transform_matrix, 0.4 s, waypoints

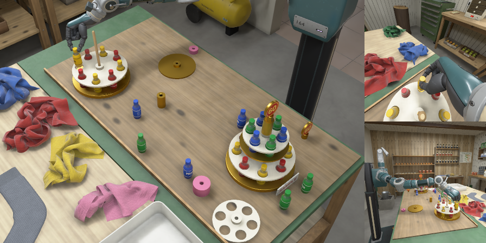R 661 -660 160, 46 18 -87, 35 -94 -1, 5, tips 16 33 124, 16 61 125, 7 45 65, -10 42 58, -22 41 53. Base. Camera 1455 471 1193, -53 -42 -74, -62 79 0
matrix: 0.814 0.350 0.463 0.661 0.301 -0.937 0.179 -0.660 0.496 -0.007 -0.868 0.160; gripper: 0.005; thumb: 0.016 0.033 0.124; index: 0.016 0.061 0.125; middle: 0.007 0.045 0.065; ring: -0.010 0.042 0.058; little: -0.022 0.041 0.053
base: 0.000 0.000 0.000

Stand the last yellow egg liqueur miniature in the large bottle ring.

matrix: 0.814 0.350 0.463 0.663 0.301 -0.937 0.179 -0.661 0.496 -0.006 -0.868 0.157; gripper: 0.000; thumb: 0.017 0.040 0.122; index: 0.017 0.055 0.124; middle: 0.007 0.044 0.065; ring: -0.011 0.042 0.058; little: -0.021 0.041 0.053
